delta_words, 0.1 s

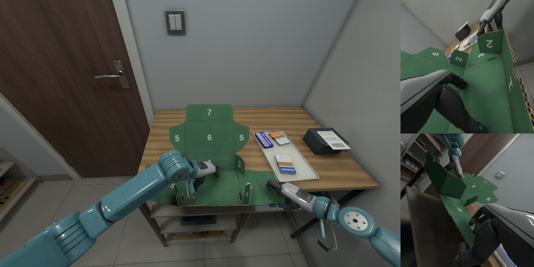R 275 557 264, -28 90 34, -57 -44 69, 29, tips 16 16 107, 16 78 108, 6 43 74. L 21 535 307, 2 100 3, -77 3 -64, 96, tips 16 10 122, 22 -106 124, 4 -106 126. Base. Head -2 42. Camera 550, 0 67 74, 100 0 0

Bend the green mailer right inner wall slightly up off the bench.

R left 3 up 22 away 6 ccw 2 open 1t500500500i500500500m500500501 L left 4 down 15 near 2 tipnear 2 ccw 1 tipleft 1t504498500i500500500m498501501 B500500500
